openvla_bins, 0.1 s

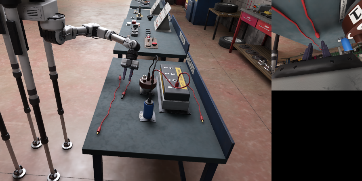R -58 -78 1315, -22 96 -15, 96 19 -19, 28. Base. Camera 1502, 6 -85 -53

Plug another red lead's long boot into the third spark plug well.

127 133 129 126 122 126 66 128 128 128
